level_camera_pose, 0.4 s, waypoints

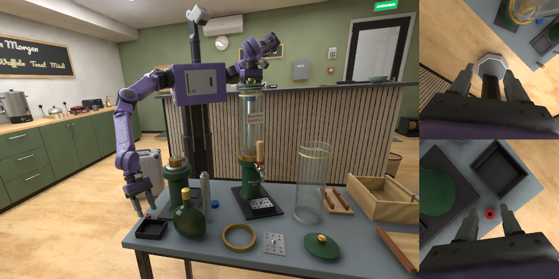R -275 463 626, 31 91 -28, -68 0 -74, 45. L 192 78 919, 0 100 0, -95 0 -32, 60. Base. Camera 498, -2 29 96, 100 7 0
R431616407531591472432500426045 L548519480500600500405500468060 B500500500

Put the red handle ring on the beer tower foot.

R431620407531591471432500426045
